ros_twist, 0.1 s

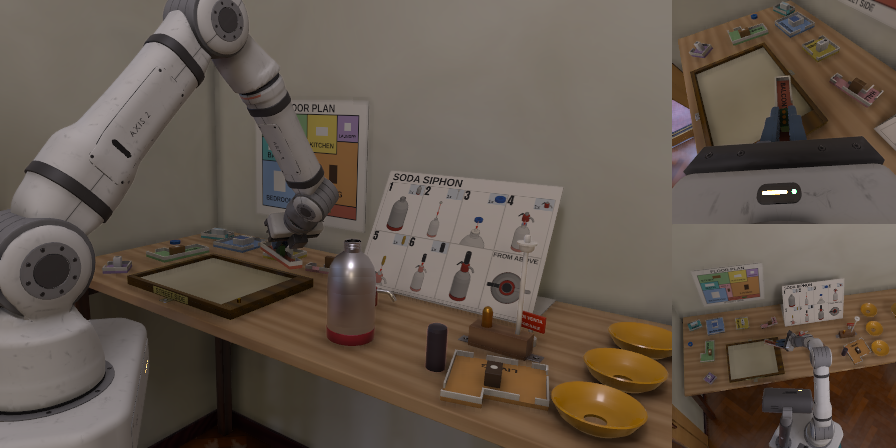R 434 469 126, -18 80 -58, 98 22 0, 12. Base. Camera 250 -687 422, 25 94 -21, 97 -26 2

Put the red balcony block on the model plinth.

twist: {linear: {x: -0.238, y: 0.020, z: -0.049}, angular: {x: 0.01, y: -0.03, z: 0.67}}
gripper: {position: 0.000}
cmd_vel: {linear: {x: 0.000, y: 0.000}, angular: {z: 0.00}}
